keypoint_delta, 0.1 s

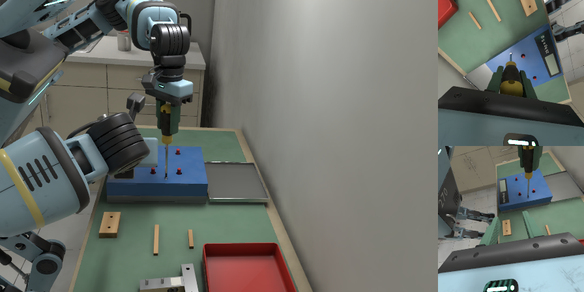R -145 355 645, -11 56 82, 99 -1 14, 48. L -93 361 835, 1 100 1, -80 0 60, 33. Base. Camera 1393, 4 43 90, 100 -9 0

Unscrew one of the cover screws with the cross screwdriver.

R500500500 L500489503526501480473501518 B500500500
